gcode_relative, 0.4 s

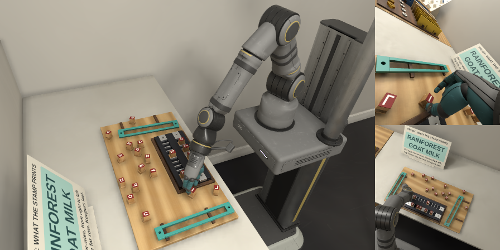R 465 152 52, 0 0 -100, 82 58 0, 16, tips 13 20 104, 13 59 105, 5 37 62. Base. Camera 732 646 754, -34 -70 -63, -92 40 5

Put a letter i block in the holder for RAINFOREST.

G91 G1 X0.1 Y0.4 Z-5.6 A0.0 B0.0 C0.0 S8.7
M100 (thumb) -0.2 4.6 0.0
M100 (index) 0.0 -7.3 0.1
